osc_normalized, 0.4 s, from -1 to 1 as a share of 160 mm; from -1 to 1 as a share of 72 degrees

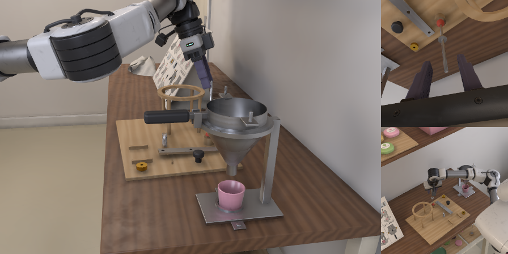R 784 42 183, 33 -12 -93, 35 94 0, 40. Camera 554 -842 429, 19 90 -38, 98 -20 2

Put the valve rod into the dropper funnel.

[0.051, -0.026, -0.167, 0.000, 0.000, 0.000, 0.28]
